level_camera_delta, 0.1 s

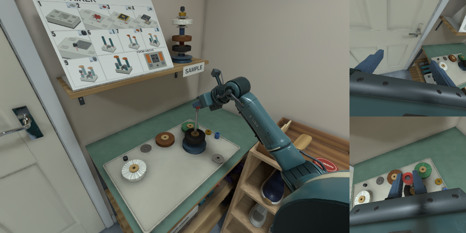R 100 307 585, -44 61 66, 84 1 55, 24. L -530 125 9, -24 48 85, 95 -5 30, 110. Base. Head -27 32. Camera 552, 0 53 85, 100 0 0

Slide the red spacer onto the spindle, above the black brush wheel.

R501507499501501500476 L500500500 B500500500
